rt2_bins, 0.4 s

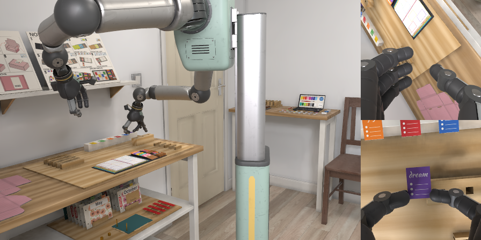R 558 -496 883, 33 -18 -93, -43 -90 2, 23, tips 0 -23 129, 23 93 137, 0 18 131, -23 94 136. L 490 153 1120, 7 -61 -79, -23 76 -60, 22, tips 0 21 145, 23 -19 146, 0 -19 146, -23 -19 147. Base. Camera -152 1266 1300, 23 -95 -19, -97 -23 -3

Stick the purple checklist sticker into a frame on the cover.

0 111 201 133 132 143 128 238 128 128 128 128 128 128 128 128 128 128 128 128 128 128 128 128 128 128 209 128 128 128 128 128 128 128 128 128 128 128 128 128 128 128
